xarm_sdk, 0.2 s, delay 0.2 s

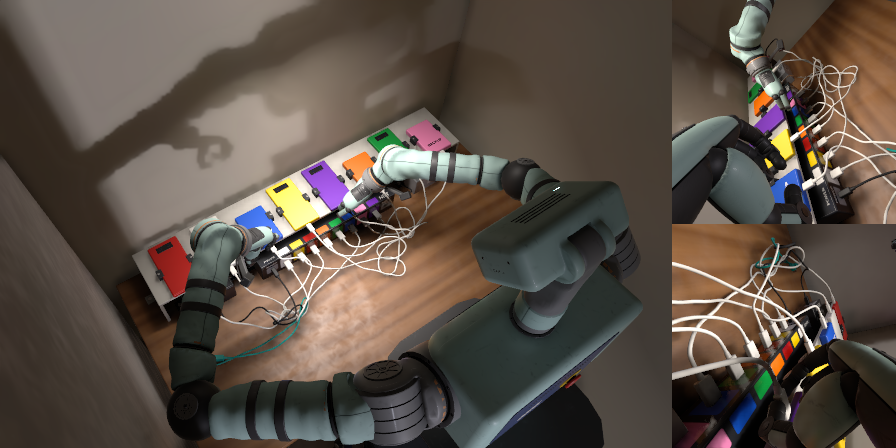R 547 -51 896, 35 6 -93, -8 100 4, 1, tips 16 29 89, 16 48 91, 6 37 53. L 472 228 1043, 9 2 -100, -26 97 0, 9, tips 15 -24 90, 14 -55 92, 5 -36 62. Base. Camera -86 446 2074, 44 -32 -84, -56 -83 2
right.set_servo_cartesian([546.8, -50.7, 896.1, 177.7, 20.9, -176.1])
right.set_gripper_position(10)
right.move_thumb(16.4, 29.4, 89.4)
right.move_index(16.4, 48.4, 91.0)
right.move_middle(5.7, 37.5, 53.0)
left.set_servo_cartesian([471.9, 228.2, 1042.9, -179.8, 5.1, -165.2])
left.set_gripper_position(99)
left.move_thumb(14.6, -23.7, 90.4)
left.move_index(14.4, -55.2, 91.8)
left.move_middle(5.5, -36.2, 62.5)
base.move(0.0, 0.0, 0.0)

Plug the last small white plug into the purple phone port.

right.set_servo_cartesian([552.4, -52.0, 895.7, 176.5, 21.0, -174.4])
right.set_gripper_position(0)
right.move_thumb(16.6, 45.2, 81.5)
right.move_index(19.1, 30.8, 78.1)
left.set_servo_cartesian([472.8, 228.1, 1042.5, -179.8, 5.1, -165.2])
left.set_gripper_position(97)
left.move_thumb(14.6, -23.3, 90.7)
left.move_index(14.2, -54.9, 91.7)
left.move_middle(5.5, -36.2, 62.7)
